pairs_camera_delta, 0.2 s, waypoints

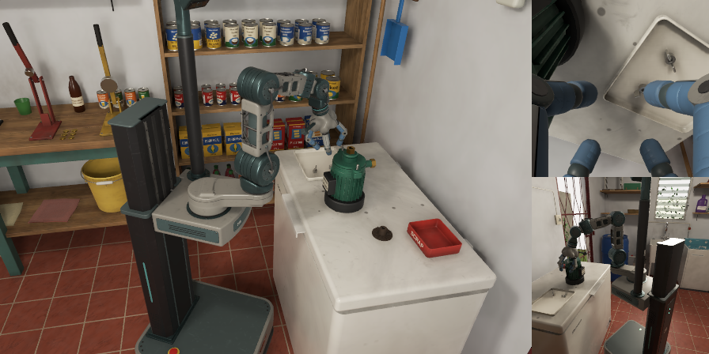R 240 -127 1569, 26 69 67, 4 -70 71, 62, tips 0 -41 157, 41 0 157, 0 41 158, -41 0 157. Base. Camera 927, 1 -84 -54

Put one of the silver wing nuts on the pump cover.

position x=-12 y=+17 z=+37 rotation rx=-1.0 ry=-8.6 rz=-4.3 grip=+1 thumb thumb_x=+0 thumb_y=+0 thumb_z=+0 index index_x=+0 index_y=+0 index_z=+0 middle middle_x=+0 middle_y=+0 middle_z=+0 ring ring_x=+1 ring_y=+0 ring_z=+0
